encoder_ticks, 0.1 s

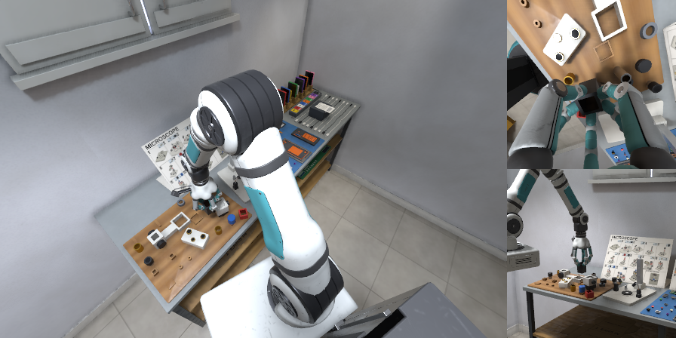R joints -11 27 119 1 34 70, 511 93 161, 1 1 -100, 50 -86 0, 33, tips 0 -25 146, 22 -5 145, 16 17 145, -15 20 146, -26 -8 147. Torso joints 721. Base. Camera 10 150 904, 58 -32 -75, -48 -88 0
1919,2355,3397,2057,2432,2850,33,0,-25,146,22,-5,145,16,17,145,-15,20,146,-26,-8,147,721,0,0,2048

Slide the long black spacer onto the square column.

1965,2348,3339,2055,2498,2814,18,0,-5,135,-3,-5,131,-7,4,131,1,-3,130,4,0,128,721,0,0,2048
